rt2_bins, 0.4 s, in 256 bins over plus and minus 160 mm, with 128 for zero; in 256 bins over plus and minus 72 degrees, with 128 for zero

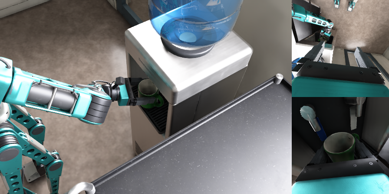R 524 -181 760, 92 -30 -26, -31 -95 -1, 79. L 347 -11 1218, 0 0 -100, 0 100 0, 94. Camera 152 -746 1705, 30 48 -82, 85 -53 0

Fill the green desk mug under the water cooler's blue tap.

0 130 143 129 128 128 144 67 128 128 128 128 128 128 0
